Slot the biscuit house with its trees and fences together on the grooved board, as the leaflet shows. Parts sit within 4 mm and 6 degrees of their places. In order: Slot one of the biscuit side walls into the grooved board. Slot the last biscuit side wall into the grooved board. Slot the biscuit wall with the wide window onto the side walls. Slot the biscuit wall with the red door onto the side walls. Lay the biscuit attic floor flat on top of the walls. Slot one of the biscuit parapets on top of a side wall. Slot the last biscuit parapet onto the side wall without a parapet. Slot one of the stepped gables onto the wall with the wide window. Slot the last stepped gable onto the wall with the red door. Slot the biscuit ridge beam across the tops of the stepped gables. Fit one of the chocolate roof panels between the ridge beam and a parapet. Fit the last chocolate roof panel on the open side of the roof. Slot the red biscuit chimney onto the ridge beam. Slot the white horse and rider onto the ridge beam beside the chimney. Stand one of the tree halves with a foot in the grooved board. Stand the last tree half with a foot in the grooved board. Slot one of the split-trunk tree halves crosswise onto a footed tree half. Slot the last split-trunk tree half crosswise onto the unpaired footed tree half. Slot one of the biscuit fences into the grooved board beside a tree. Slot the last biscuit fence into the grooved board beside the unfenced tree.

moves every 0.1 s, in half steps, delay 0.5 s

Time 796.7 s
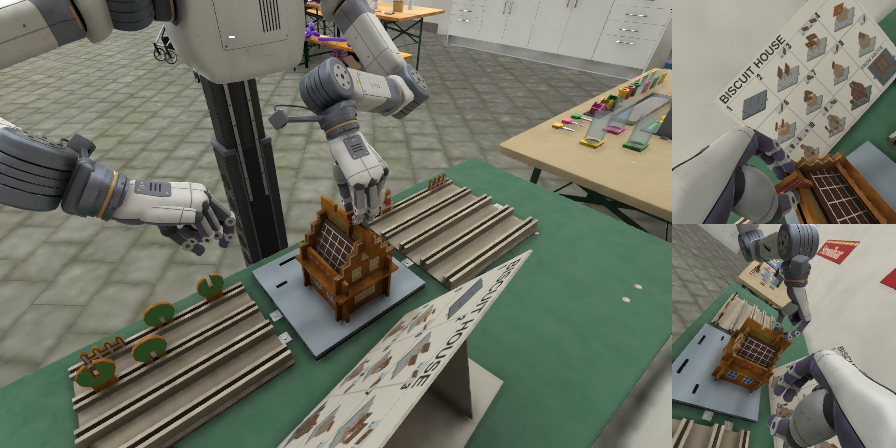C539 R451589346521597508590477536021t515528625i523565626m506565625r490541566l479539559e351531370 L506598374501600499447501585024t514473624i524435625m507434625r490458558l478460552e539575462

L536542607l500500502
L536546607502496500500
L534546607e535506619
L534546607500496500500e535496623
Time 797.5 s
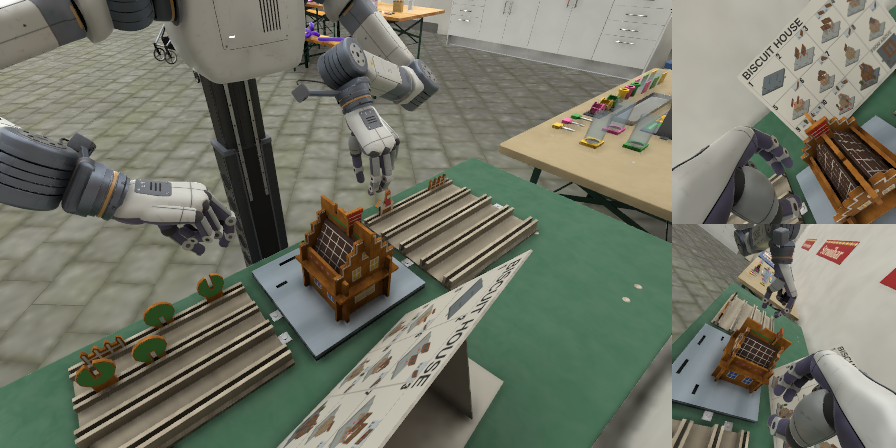C539 R451589346521597508590477536021t515528625i523565626m506565625r490541566l479539559e351531370 L514597398500600499445501583032t515477624i524430625m507430625r490459566l478461559e549577481

L535546605
L533550602500496500500e516430617
L530560591
L524572573500498500500
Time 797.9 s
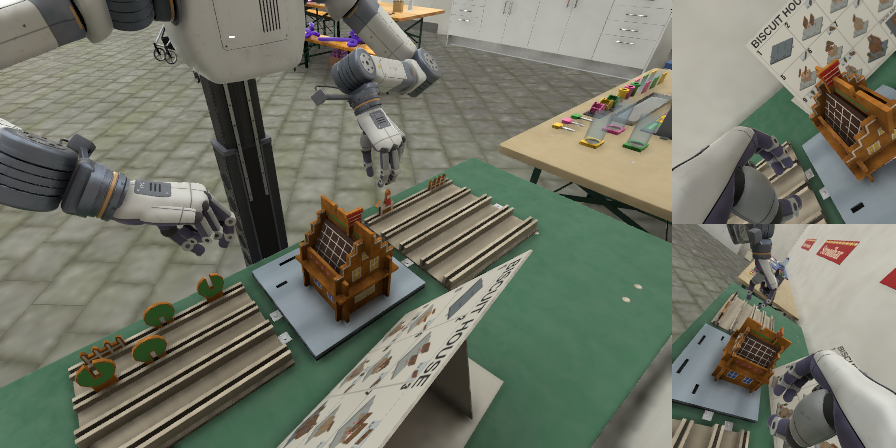C539 R451589346521597508590477536021t515528625i523565626m506565625r490541566l479539559e351531370 L520604415500600499443501582032t515477624i524430625m507430625r490459566l479461559e555575505

L516584547
L509584525
L504574509
L501556502
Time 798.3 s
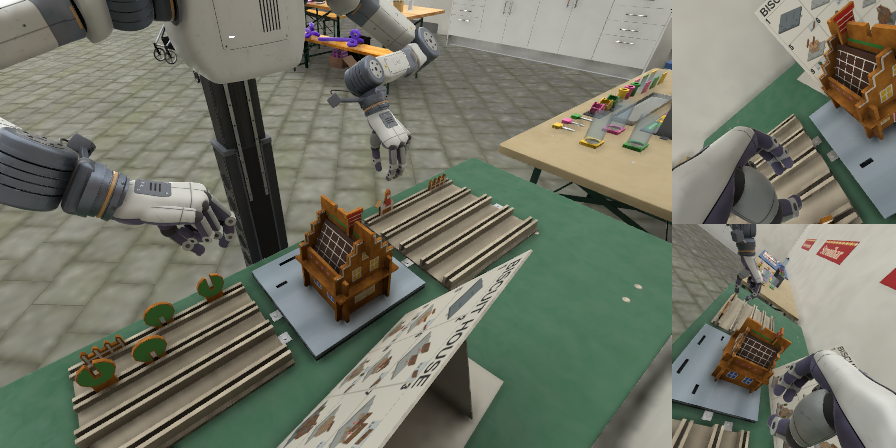C539 R451589346521597508590477536021t515528625i523565626m506565625r490541566l479539559e351531370 L527613435500600500441500581032t515477624i524430625m507430625r490459566l479461559e558565529

L500532500
hold
hold
hold
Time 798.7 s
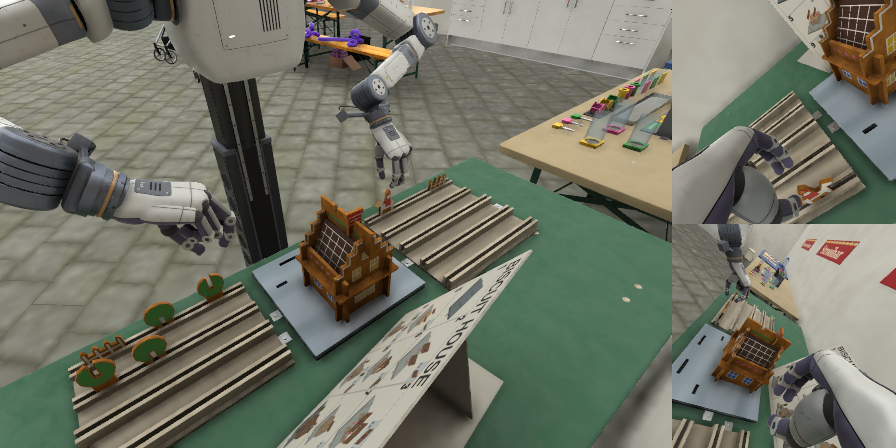C539 R451589346521597508590477536021t515528625i523565626m506565625r490541566l479539559e351530370 L531626448500600500441500580032t515477624i524430625m507430625r490459566l479461559e557560539

L500518500t500495500i500505500m500505500
L500534500502498500500
L500542500t500495500i500505500m500505500
L498536500t500496500i500505500m500505500
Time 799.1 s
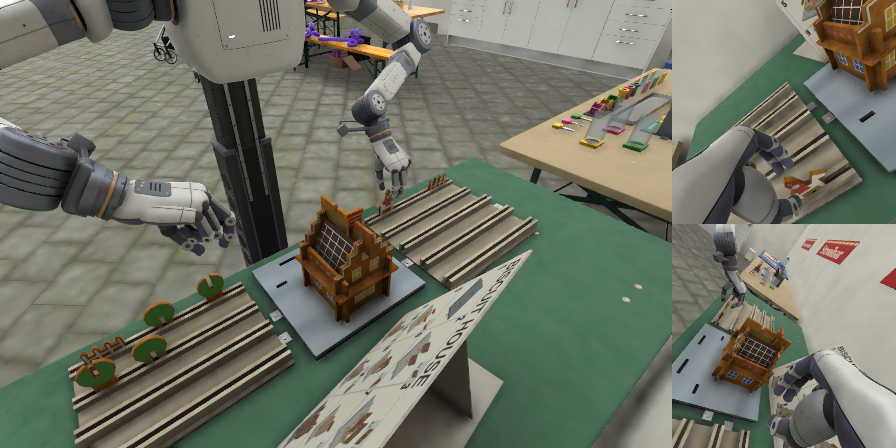C539 R451589346521597508590477536021t515528625i523565626m506565625r490541566l479539559e351530370 L531636449500600500441500580032t515477624i524430625m507430625r490459566l479461559e555563539

L498524500t500496500i500505500m500505500
L500514500t500496500i500505500m500505500
Lt500496500i500505500m500505500
Lt500496500i500505500m500505500
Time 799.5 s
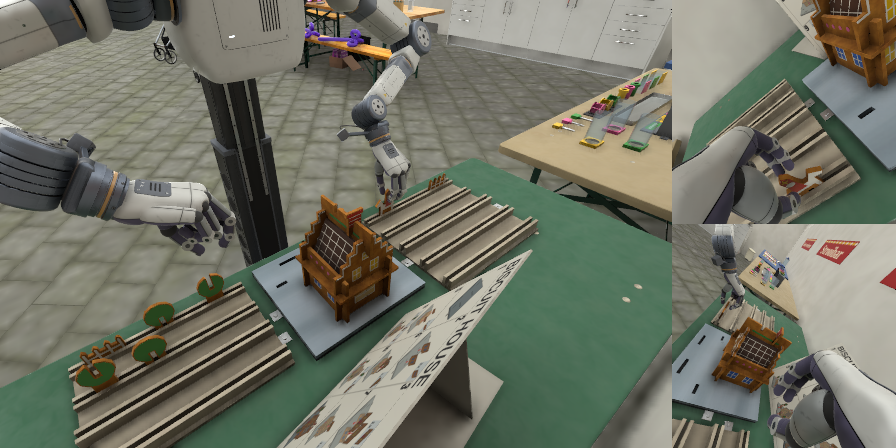C539 R451589346521597508590477536021t515528625i523565626m506565625r490541566l479539559e351530370 L531640449500600500440500580023t515473624i524434625m507434625r490459566l479461559e554564539

Lt500496500i500506500m500505500
Lt500495500i500506500m500505500
Lt500499500
Lt501493497i499503498m499503498r500500499
